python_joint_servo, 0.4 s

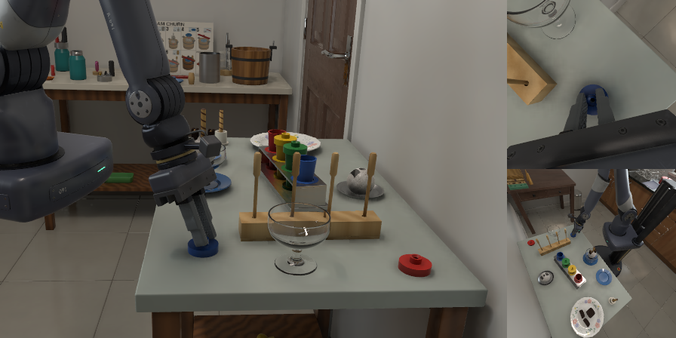R joints 7 41 119 2 -3 -2, 442 -50 28, 38 -5 -92, -13 -99 0, 17. Torso joints 514. Camera 702 -731 395, -25 91 -33, 96 27 4
arm.servo_j([0.128, 0.723, 2.085, 0.042, -0.059, -0.040])
arm.gripper.move(0.017)
torso.move(0.514)

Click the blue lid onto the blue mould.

arm.servo_j([0.017, 0.563, 2.098, -0.144, 0.090, 0.172])
arm.gripper.move(0.012)
